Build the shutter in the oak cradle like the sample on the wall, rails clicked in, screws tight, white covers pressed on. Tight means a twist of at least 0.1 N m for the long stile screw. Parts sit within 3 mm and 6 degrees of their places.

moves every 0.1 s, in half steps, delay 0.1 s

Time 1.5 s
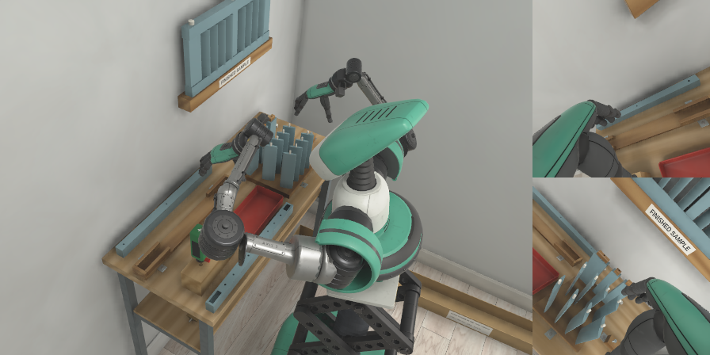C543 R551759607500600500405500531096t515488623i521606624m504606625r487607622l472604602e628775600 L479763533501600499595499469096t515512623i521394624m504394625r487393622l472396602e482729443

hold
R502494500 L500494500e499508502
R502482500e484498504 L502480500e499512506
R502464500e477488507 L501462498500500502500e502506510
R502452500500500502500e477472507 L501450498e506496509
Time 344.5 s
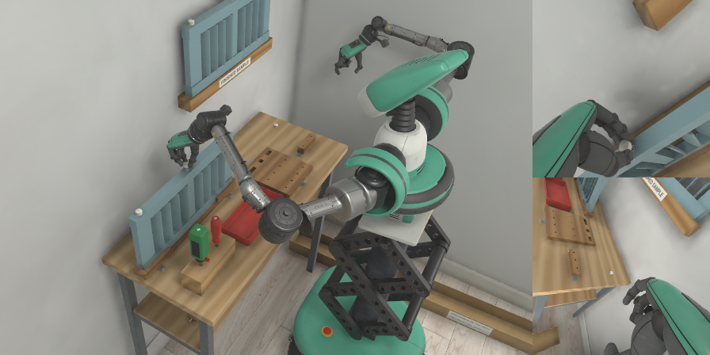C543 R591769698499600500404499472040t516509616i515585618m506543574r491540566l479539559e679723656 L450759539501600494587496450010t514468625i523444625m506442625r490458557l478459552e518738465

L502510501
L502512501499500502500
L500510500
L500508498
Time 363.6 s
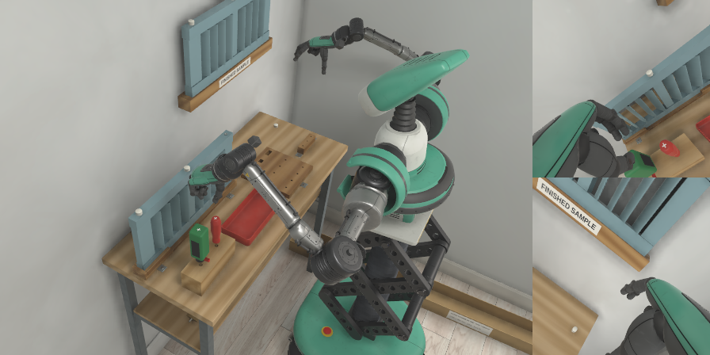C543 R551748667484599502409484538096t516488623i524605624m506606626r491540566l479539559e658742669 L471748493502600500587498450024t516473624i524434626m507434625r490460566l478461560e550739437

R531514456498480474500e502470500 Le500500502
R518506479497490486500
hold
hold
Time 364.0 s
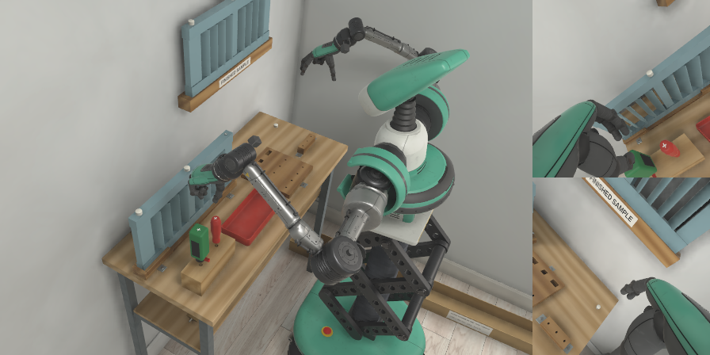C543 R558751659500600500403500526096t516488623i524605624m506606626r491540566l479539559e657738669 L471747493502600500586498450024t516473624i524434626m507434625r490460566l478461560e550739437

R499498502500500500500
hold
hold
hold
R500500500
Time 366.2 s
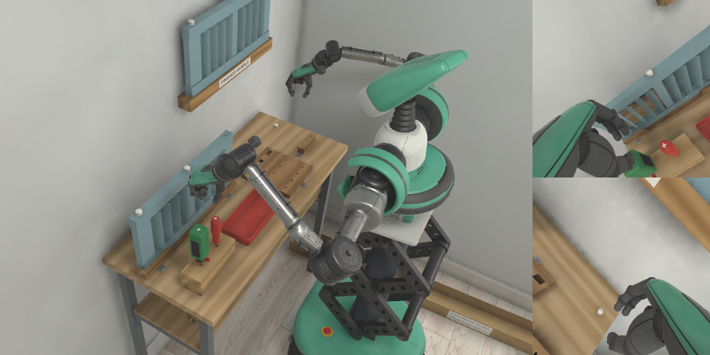C543 R541779668500600499403501526031t515524625i523569625m506570625r491540566l479539559e648744671 L471748493502600500586498450024t516473624i524434626m507434625r490460566l478461560e550740437

R463562519502498501500t500502500i500499500
R465564518t500503500i500499500
R465564518t500499500i500501500m500499500
R465564518t500499500
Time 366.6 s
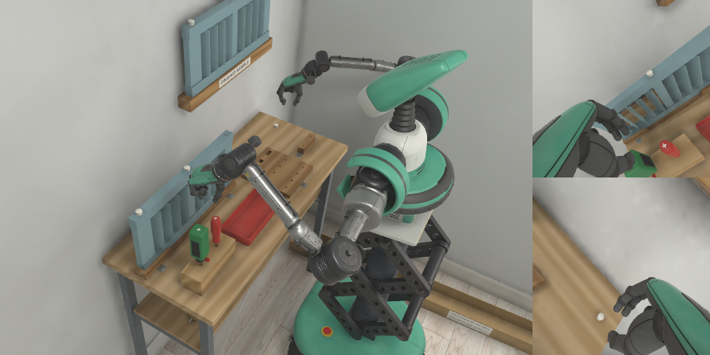C543 R533792672500600499403500525027t515526624i524567625m506569625r491540566l479539559e642749672 L471747493502600500586498450024t516473624i524434626m507434625r490460566l478461560e550740437

R465564518
R467564518
R471560515
R476554512
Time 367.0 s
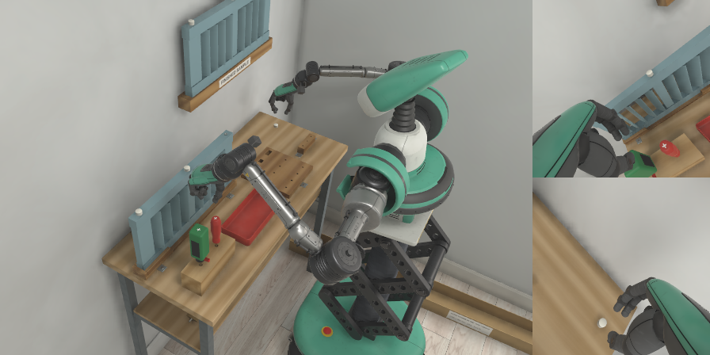C543 R526805676500600499403500525028t515525624i524568625m506569625r491540566l479539559e635754671 L471748493502600500586498450024t516473624i524434626m507434625r490460566l478461560e550740437

R485540508500500500500
R495524503e492502500
R499512502
R500506500
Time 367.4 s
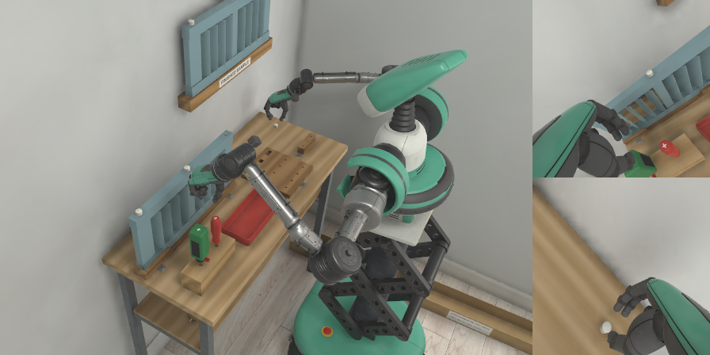C543 R522814677500600499403500525028t515525624i524568625m506569625r491540566l479539559e631757671 L471748493502600500586498450024t516473624i524434626m507434625r490460566l478461560e550740437

R500502500
hold
hold
R501514498
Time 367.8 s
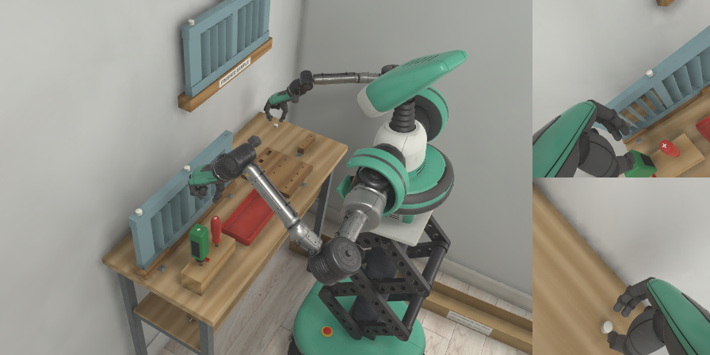C543 R522815678500600499403500525028t515525624i524568625m506569625r491540566l479539559e631757671 L471747493502600500586498450024t516473624i524434626m507434625r490460566l478461560e549740437

R503528497
R503532497
R502526500
R502520500
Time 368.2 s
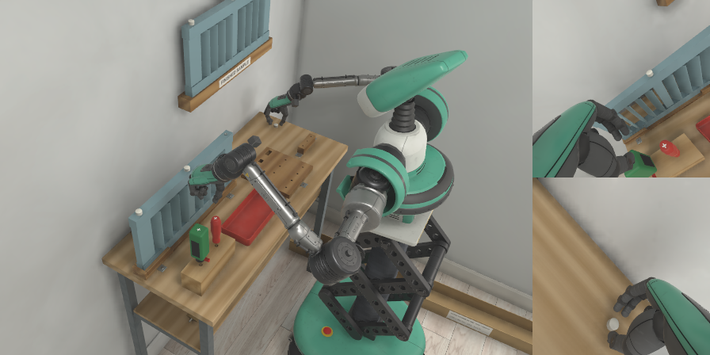C543 R523820677500600499403500525028t515525624i524568625m506569625r491540566l479539559e631758670 L471748493502600500586498450024t516473624i524434626m507434625r490460566l478461560e549740437

R500512500
R500506500
hold
Rt500501500
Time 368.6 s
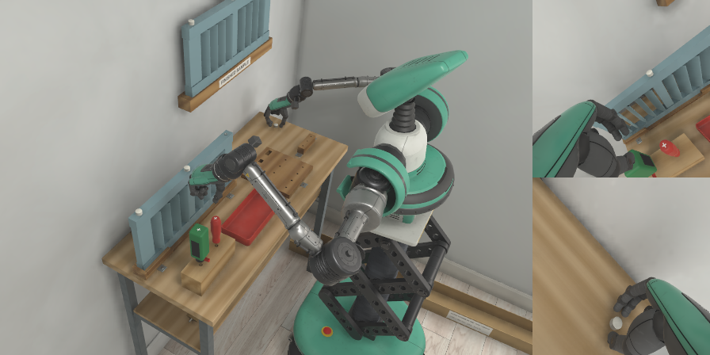C543 R522822677500600499403500525029t515525624i524568625m506569625r491540566l479539559e630759670 L471747493502600500586498450024t516473624i524434626m507434625r490460566l478461560e549740437

hold
Rt500503500i500497500m500498500
R502504500t500505500i500495500m500496500
R502502500i500495500m500496500
Rt501505500i500495500m500496500
Rt501506500i500495500m500496500
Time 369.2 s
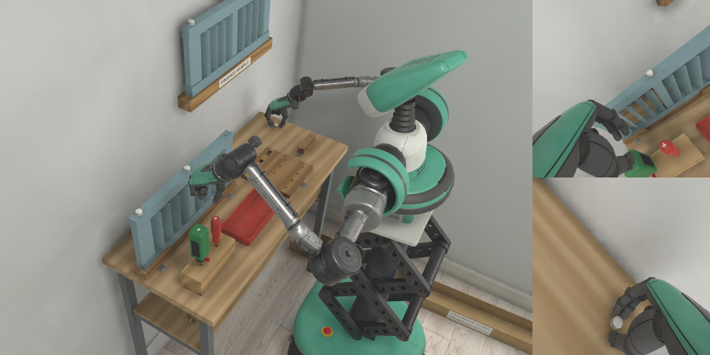C543 R523822677500600499403500525022t514527625i524563625m506565625r491540566l479539559e630759670 L471748493502600500586498450024t516473624i524434626m507434625r490460566l478461560e549740437

Ri500495500m500496500
Rt500506500i500495500m500496500
Rt500507499i500495500m500495500
Rt500503499i500499500m500495500
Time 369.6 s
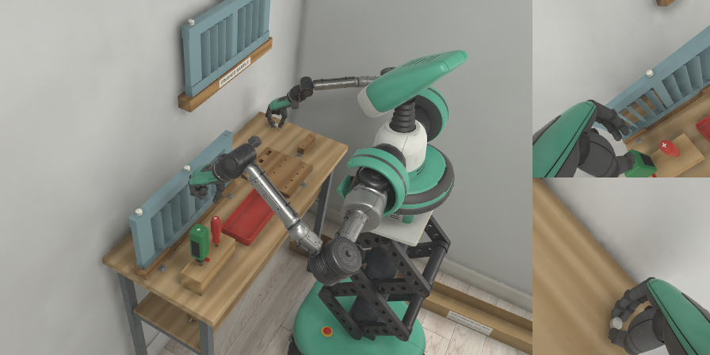C543 R523821677500600499403500525013t515530625i524558626m506560625r491540566l479539559e630759670 L471747493502600500586498450024t516473624i524434626m507434625r490460566l478461560e549740437

R498500500t500504499i499498499m501500500
R498488499t501508498i499496499m500499499
R496470493500502500500t501511497i499495498m500498498r499500497l501501498
R488450474500504500500m500496498
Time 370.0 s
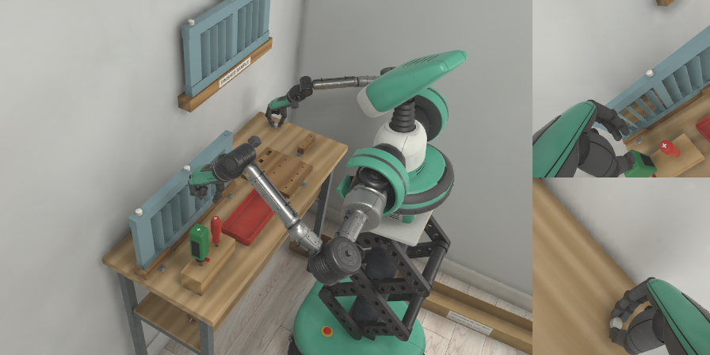C543 R522820677500600499403500525011t514532625i524557626m506559625r491540565l479539559e630759670 L471748493502600500586498450024t516473624i524434626m507434625r490460566l478461560e549740437

R479438454500506500500t501509498r500500497l501500497
R468432436500508500500t501507499i499495499r500500497l500500498
R465432430500508500500t501508498l500500498e463482498
R461434423500508500500r500500497l500500498
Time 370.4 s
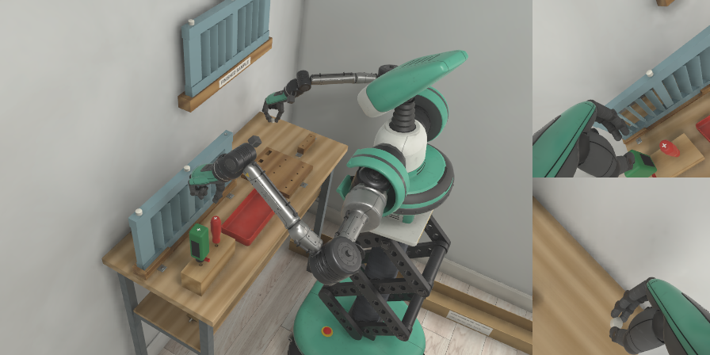C543 R518807667500600499405500530011t514532625i524557626m507559625r490540561l479540556e627757670 L471747493502600500586498450024t516473624i524434626m507434625r490460566l478461560e549740437

R461436421500508500500t502509497i499495498l500501498
R460440419500510500500r500501498
R460444417500510500500t502509498l500501498
R460446415500508500500
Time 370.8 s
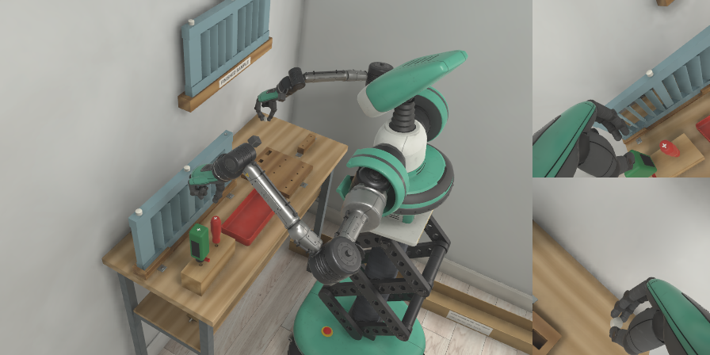C543 R510795650500600499407500536010t515532624i524557626m507559625r490541559l478541553e616754669 L471747493502600500586498450024t516473624i524434626m507434625r490460566l478461560e549740437

R460446415500506500500r500501499e428478474
R460446415500506500500e427474468
R460446415500506500500e427474462
R459448413500506500500e428474455
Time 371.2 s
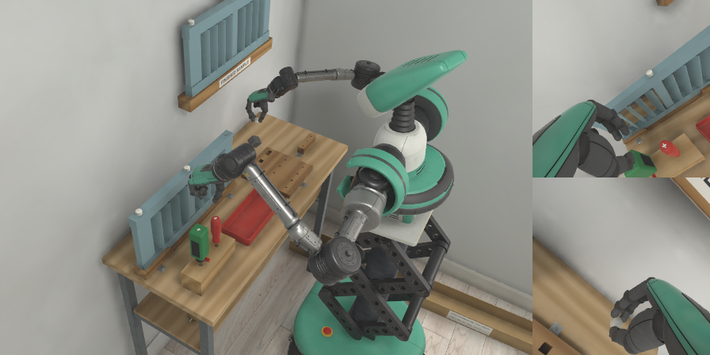C543 R501783633500600500409500541010t515532625i524557626m507559625r490542558l478541552e602750663 L471747493502600500586498450024t516473624i524434626m507434625r490460566l478461560e549740437

R459448413500504500500e429472451
R460448415500504500500e432472446
R460448415500504500500e434470439
R460448415500504500500e439466434
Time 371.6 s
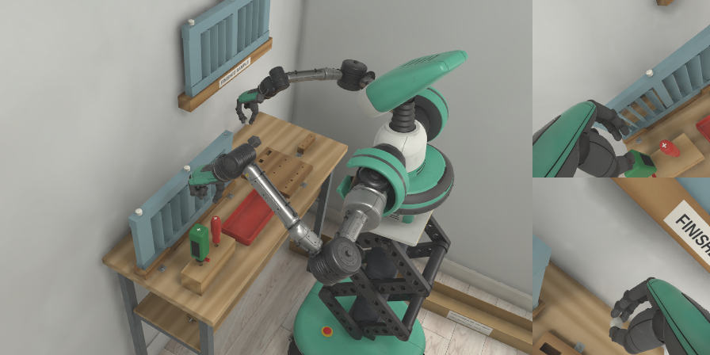C543 R493773615500600500410500544010t515532625i524557626m507559625r490542558l478541552e587744653 L471748493502600500587498450024t516473624i524434626m507434625r490460566l478461560e549740437

R460448415500504500500
R460448415500504502500
R460450415500504502500
R462454416e462454416
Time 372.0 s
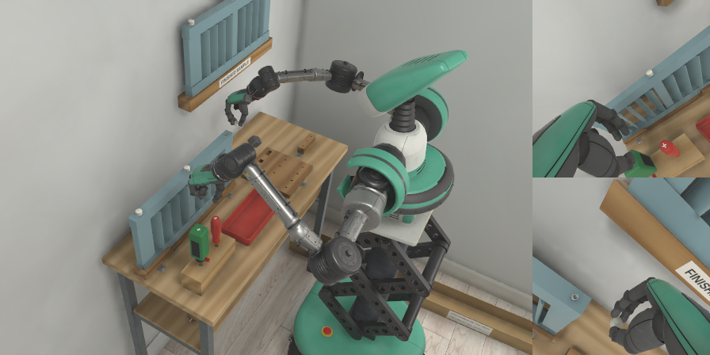C543 R484762597500600500412500547010t515532625i524557626m507559625r490542558l478541552e574737638 L471748493502600500586498450024t516473624i524434626m507434625r490460566l478461560e550740437

R465460422500504500500t501506498i499496499m499497499e475440418
R474470442t501507498r500500501l501500501e484446434
R484484467t501508498e492468459
R493498487499502502500i499495498m500496498e496490484
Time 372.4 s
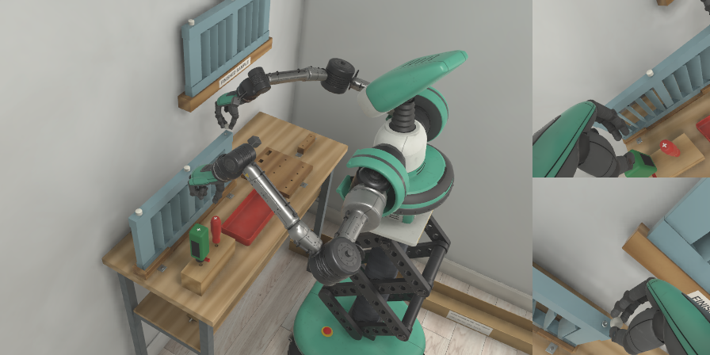C543 R478755583501600501413501549010t515532625i524557626m506559625r490542558l479541553e568727621 L471748492502600500587498450024t516473624i524434626m507434625r490460566l478461560e549740437

R497504497t501506499i499496499m500497499e499492496
Re503494503
Rl500500501
R500500500t501507498r500500501
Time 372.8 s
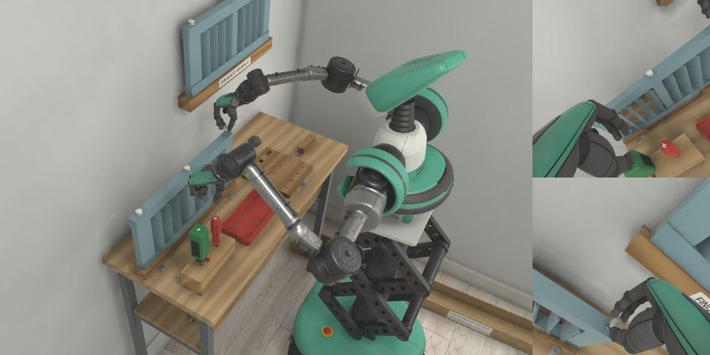C543 R477756582500600500413500549011t515532625i524557626m506559625r490542559l479541553e568724619 L471748493502600500586498450024t516473624i524434626m507434625r490460566l478461560e549740437

hold
hold
hold
R502508500499500504500
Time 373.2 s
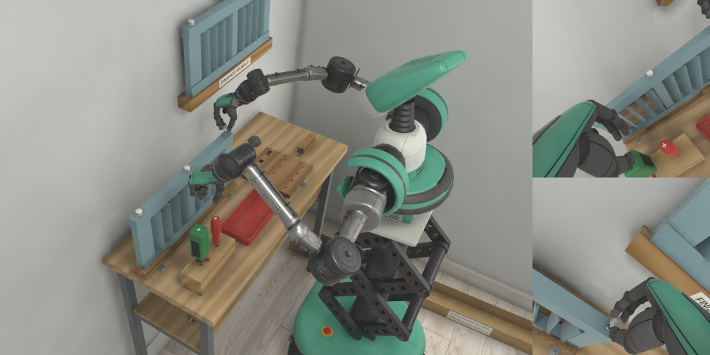C543 R477756582500600500413500549010t515532625i524557626m506559625r490542560l479541554e568724619 L471747493502600500586498450024t516473624i524434626m507434625r490460566l478461560e549740437

R504514499499500506500
R504516501499500506500e507500519
R502512501499500504500e505500513
R502508500
